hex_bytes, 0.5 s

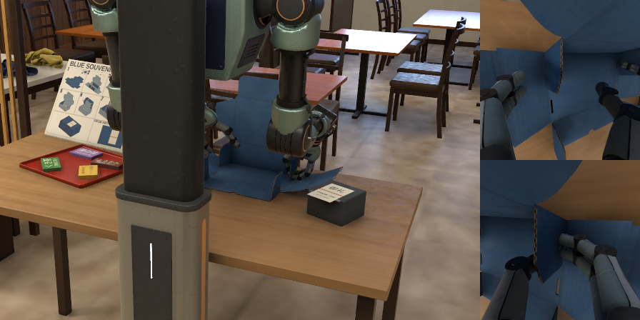R 189 688 1847, -26 87 42, 89 38 -24, 0, tips 0 -8 146, 12 6 143, -12 7 145. L -42 637 1925, 49 86 9, 78 -40 -48, 101, tips 0 61 146, 12 -57 147, -12 -57 147. Base. Camera 715, 1 33 94, 100 -3 0

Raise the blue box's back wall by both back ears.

800800800800800800FF38008008008008008008008008007F185572374C7FE9870B48007E280C8007D27F68007C8803800800800
